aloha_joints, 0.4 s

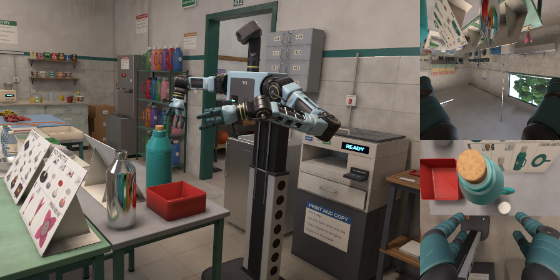R joints 86 73 -85 138 -99 84 -31, 379 -214 339, 20 5 -98, 12 -99 -3, 84, tips 18 -50 131, 19 50 131, -19 50 131, -19 -50 131. L joints -15 60 22 117 107 -40 -131, 522 301 437, 75 -61 -24, 63 78 -1, 112, tips 19 94 113, 19 -94 113, -19 -94 113, -19 94 113. Torso joints 861. Base. Camera 1119 1309 590, -53 -83 -19, -85 53 5
[-0.268, 1.043, 0.383, 2.036, 1.869, -0.690, -2.288, 1.00, 0.019, 0.094, 0.113, 0.019, -0.094, 0.113, -0.019, -0.094, 0.113, -0.019, 0.094, 0.113, 1.510, 1.267, -1.488, 2.403, -1.727, 1.469, -0.544, 0.75, 0.018, -0.050, 0.131, 0.019, 0.050, 0.131, -0.019, 0.050, 0.131, -0.019, -0.050, 0.131, 0.861, 0.000, 0.000, 0.000]

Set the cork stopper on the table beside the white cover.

[-0.269, 1.043, 0.386, 2.037, 1.869, -0.692, -2.289, 1.00, 0.019, 0.095, 0.113, 0.019, -0.095, 0.112, -0.019, -0.095, 0.112, -0.019, 0.095, 0.112, 1.599, 0.904, -1.428, 1.960, -1.527, 1.684, -0.479, 0.76, 0.018, -0.050, 0.131, 0.019, 0.051, 0.131, -0.019, 0.050, 0.131, -0.019, -0.051, 0.131, 0.861, 0.000, 0.000, 0.000]
